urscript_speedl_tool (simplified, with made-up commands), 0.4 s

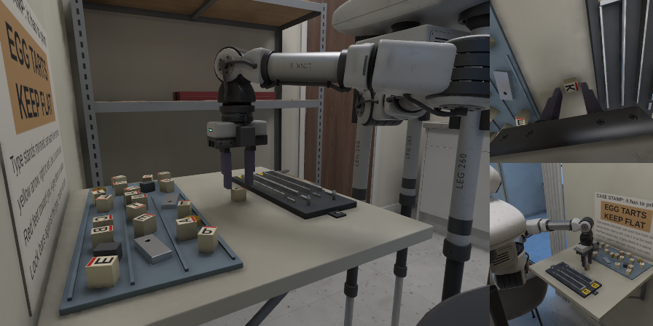R -16 151 572, 0 100 0, 89 0 46, 37. Base. Camera 194, 0 20 98, 100 2 0

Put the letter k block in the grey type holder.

speedl(in_tool([0.000, 0.000, 0.033, 0.00, 0.00, 0.00]), a=5)
rq_move(216)
set_base([0.000, 0.000, 0.000])
